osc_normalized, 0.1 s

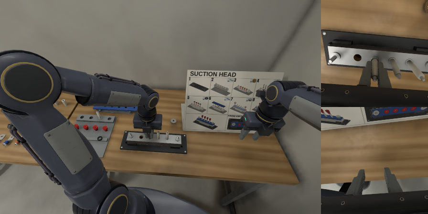R 438 -183 141, 0 0 -100, 29 -96 0, 40. L 350 198 64, -6 -1 -100, 29 -96 0, 11. Base. Camera 46 28 632, 63 24 -74, 36 -93 0

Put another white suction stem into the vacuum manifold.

[0.000, 0.000, 0.000, 0.000, 0.000, 0.000, 0.28, 0.001, -0.001, -0.014, 0.000, 0.000, 0.000, 1.00, 0.000, 0.000, 0.000]
